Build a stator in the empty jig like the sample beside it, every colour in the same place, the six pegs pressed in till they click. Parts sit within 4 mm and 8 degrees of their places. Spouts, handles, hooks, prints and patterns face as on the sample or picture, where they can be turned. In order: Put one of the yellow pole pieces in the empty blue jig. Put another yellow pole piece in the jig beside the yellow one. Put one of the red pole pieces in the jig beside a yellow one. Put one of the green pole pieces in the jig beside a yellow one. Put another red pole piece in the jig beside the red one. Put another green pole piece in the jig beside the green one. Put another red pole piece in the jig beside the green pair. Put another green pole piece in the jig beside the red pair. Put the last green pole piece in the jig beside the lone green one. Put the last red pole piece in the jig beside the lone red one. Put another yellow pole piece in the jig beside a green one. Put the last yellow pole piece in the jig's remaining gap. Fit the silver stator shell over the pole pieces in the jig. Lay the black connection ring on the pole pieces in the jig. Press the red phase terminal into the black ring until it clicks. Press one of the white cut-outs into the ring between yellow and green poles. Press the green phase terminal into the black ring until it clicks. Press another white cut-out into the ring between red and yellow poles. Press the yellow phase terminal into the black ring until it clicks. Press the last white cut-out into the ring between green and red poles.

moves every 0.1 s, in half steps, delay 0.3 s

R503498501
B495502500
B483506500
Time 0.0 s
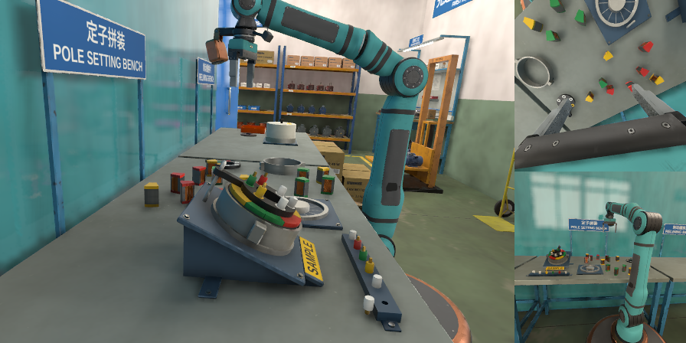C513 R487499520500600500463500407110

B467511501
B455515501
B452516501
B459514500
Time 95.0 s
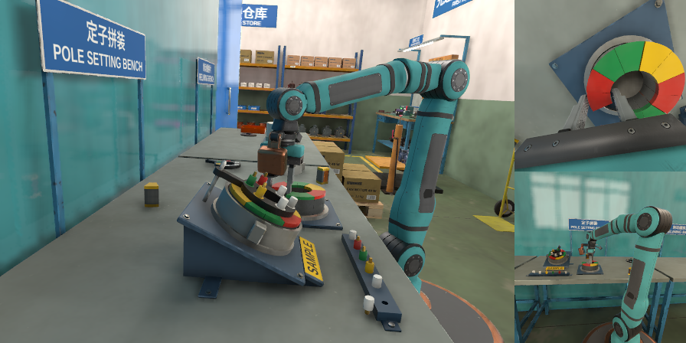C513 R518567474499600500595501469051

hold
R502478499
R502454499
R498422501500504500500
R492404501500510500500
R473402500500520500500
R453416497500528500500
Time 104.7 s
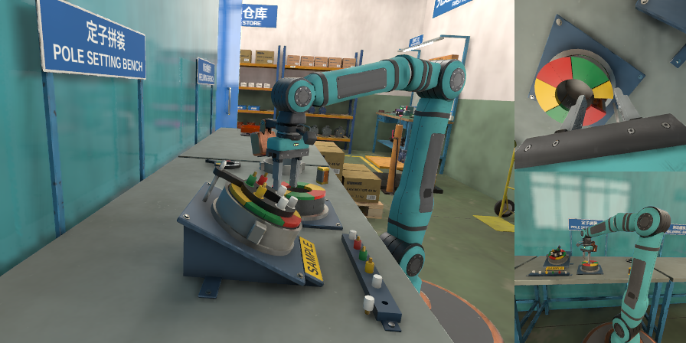C513 R522559465500600500426500433051

R560494619502512501500
R560498621500512500500
R561500622500512500500
R560502621500514500500
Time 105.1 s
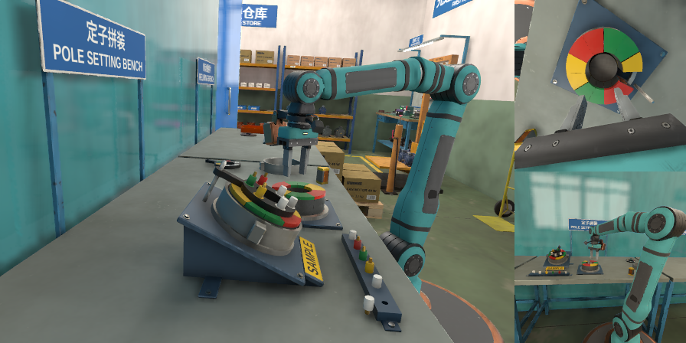C513 R530556482499600500422500438051

R559504620503514500500
R558506621503514499500
R558506621503512499500
R558506620503512499500
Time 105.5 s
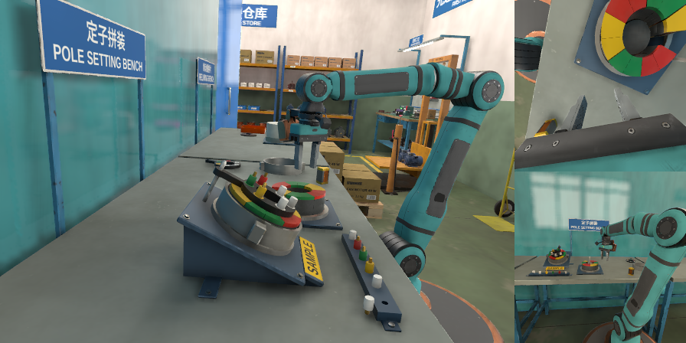C513 R541556506499600499416499445051

R557508617503512499500
R555508614503512499500
R554510611503512499500
R552512608503512499500
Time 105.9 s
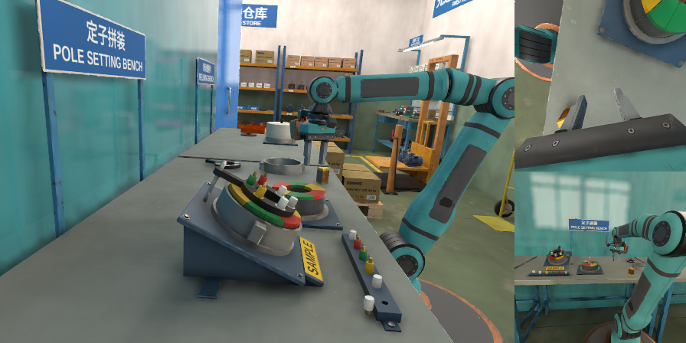C513 R551557527499600499412499452051

R543514588503510499500
R531514565503508499500
R518510537
hold
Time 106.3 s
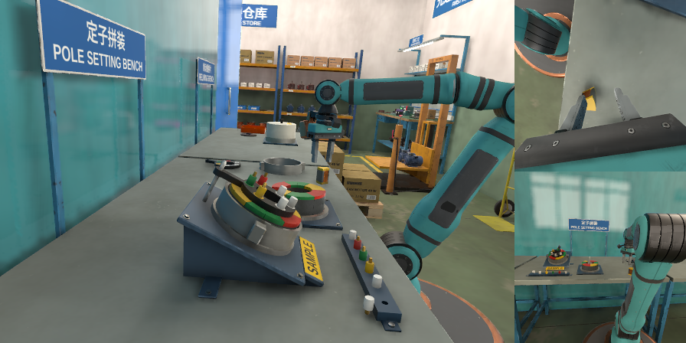C513 R561559546500600499409499458051

hold
hold
hold
hold
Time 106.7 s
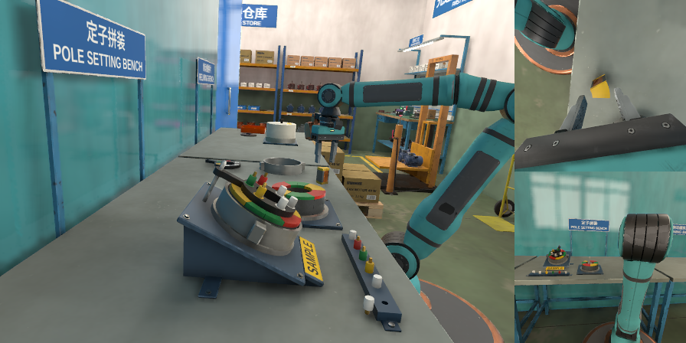C513 R564561552500600500408500461051

hold
R498500499
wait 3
R502512501
R502524501
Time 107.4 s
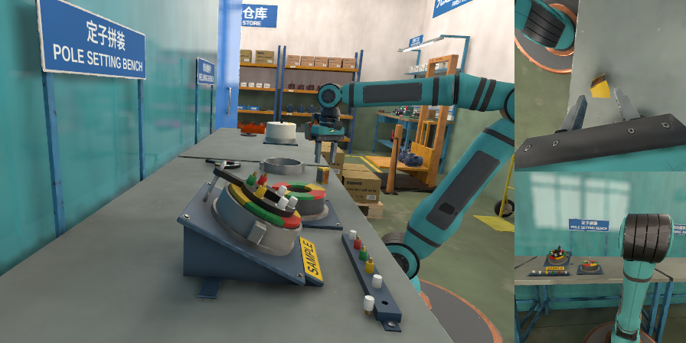C513 R563561552500600501408500461051

R502536501
R501538498
R501532498
R501522498499500502500
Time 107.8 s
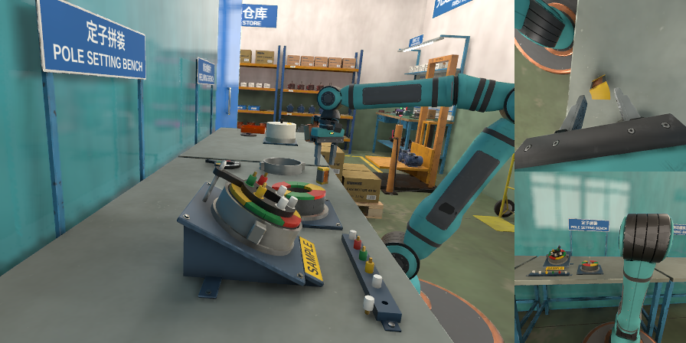C513 R563565552500600501408500461051

R502512501
hold
hold
R500498500
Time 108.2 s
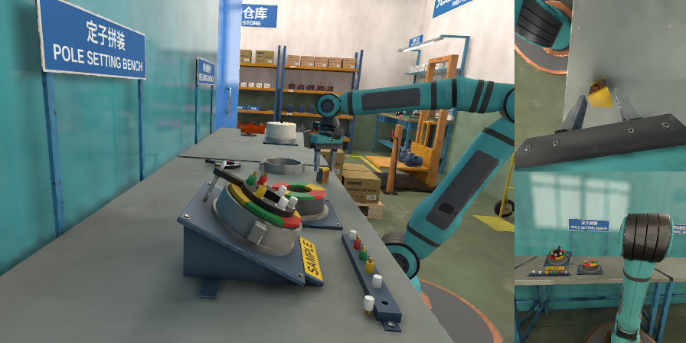C513 R563569552500600500408500461051

hold
R500498500500500500475
hold
hold
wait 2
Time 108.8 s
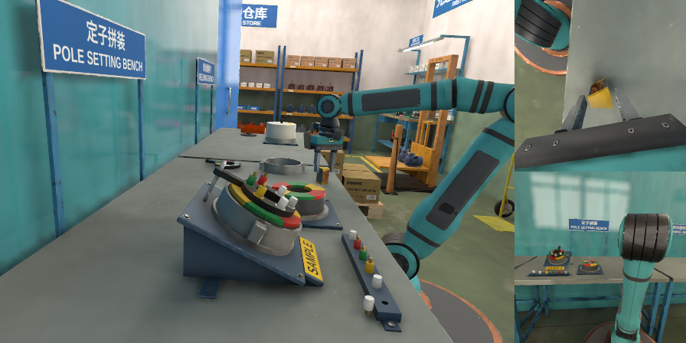C513 R563570552499600500408499461041

hold
R498482495
R494464484
R477448457500502500500
R462442427500504500500
R447446404500506500500
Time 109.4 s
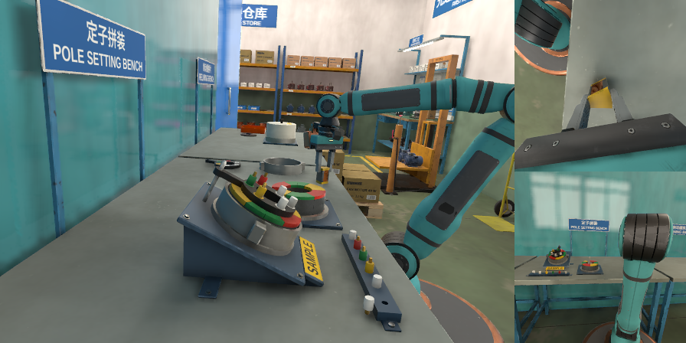C513 R563568551499600500408500461037

R442452394498506499500
R439460389498508499500
R436464384498508499500
R435468379497508501500
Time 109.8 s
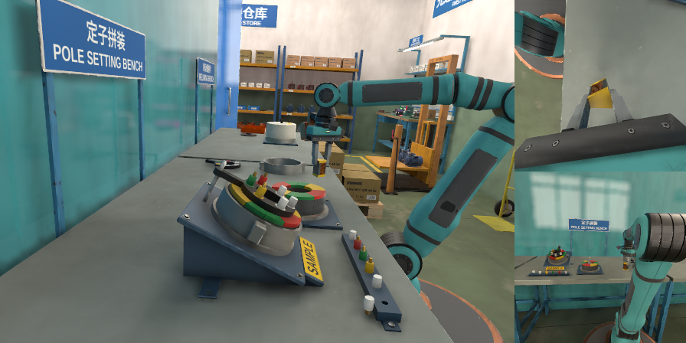C513 R556560539500600501407500463037

R434472378497508501500
R434472379497508501500
R436474379498508499500
R435476378498508499500
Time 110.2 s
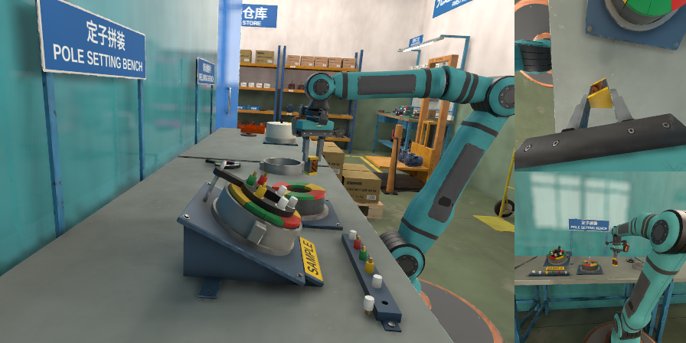C513 R544553517500600501405500468037

R435478379498508499500
R434480378500508500500
R435480379500508500500
R437486381498508499500
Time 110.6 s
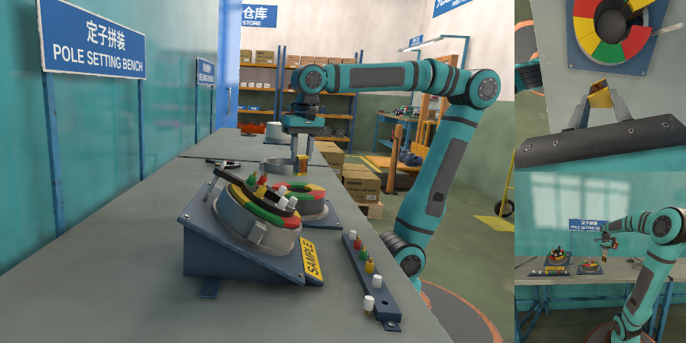C513 R534550499500600501404500472037

R440492387498508499500
R454502412
R467510439
R485510468498502502500
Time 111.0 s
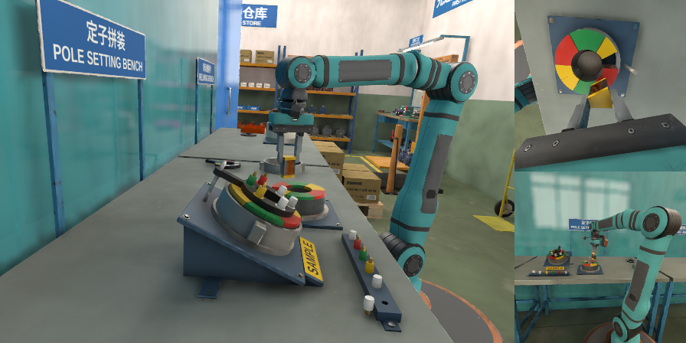C513 R521547476500600501403500477037

hold
hold
R502496500500500500500
hold
